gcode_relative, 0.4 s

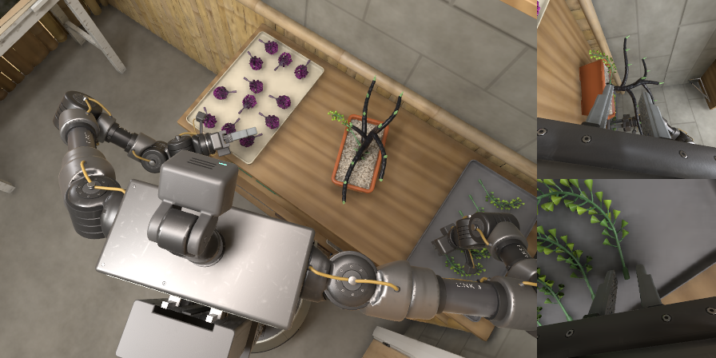R 284 -583 766, -2 -2 -100, -63 77 0, 27. L 422 58 947, 54 -84 -3, -30 -23 93, 36. Base. Camera 15 -151 1983, 26 11 -96, 28 -96 -4

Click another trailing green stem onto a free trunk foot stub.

T1 G91 G1 X-0.4 Y-0.1 Z-4.4
